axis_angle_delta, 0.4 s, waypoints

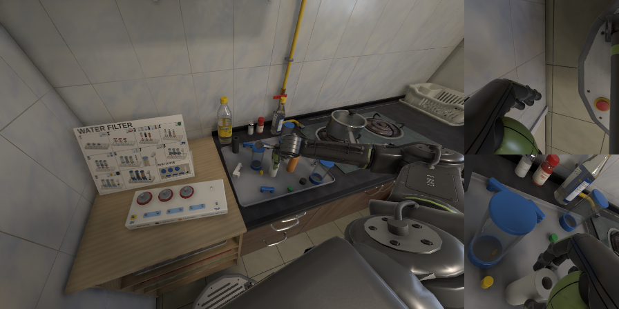R 445 -417 909, -1 1 -100, 80 -60 -1, 36, tips 15 20 124, 24 71 125, 6 72 125, -10 40 67, -21 39 60. L 28 256 487, -76 -24 -61, -39 -59 71, 96, tips 15 12 123, 21 -106 124, 4 -106 125, -13 -107 122, -28 -104 102. Base. Head -25 45. Camera 95 -36 1444, 64 -30 -71, -42 -91 0

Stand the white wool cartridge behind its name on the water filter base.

right position: 0.0 0.0 0.0; gripper: 3.1; thumb: 0.0 0.2 0.0; index: 0.0 -0.5 0.0; middle: 0.0 -0.2 0.0; ring: 0.0 0.0 0.0; little: 0.0 0.0 -0.1
left position: 0.0 0.1 0.0; rotation: -1.00 -0.06 0.03 0.1
base: 0.0 0.0 0.0
head: 0.1 0.0
